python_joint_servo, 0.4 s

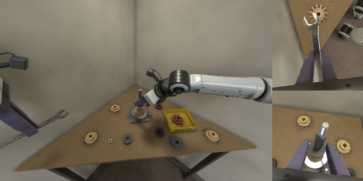R joints 87 48 -92 116 -115 54 35, 527 -82 122, 48 41 -78, 65 -76 0, 45. L joints 138 64 -120 120 114 -93 -1, 359 290 221, 0 0 -100, -80 -60 0, 17. Torso joints 328. Base. Camera 155 -12 507, 76 -11 -64, -14 -99 0
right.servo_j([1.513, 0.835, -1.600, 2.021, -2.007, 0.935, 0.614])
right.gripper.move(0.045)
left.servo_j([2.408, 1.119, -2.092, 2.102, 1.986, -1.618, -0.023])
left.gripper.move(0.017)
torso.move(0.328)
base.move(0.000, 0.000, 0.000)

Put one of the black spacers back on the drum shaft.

right.servo_j([1.446, 0.823, -1.671, 1.995, -2.128, 0.850, 0.658])
right.gripper.move(0.035)
left.servo_j([2.410, 1.119, -2.091, 2.102, 1.987, -1.620, -0.023])
left.gripper.move(0.000)
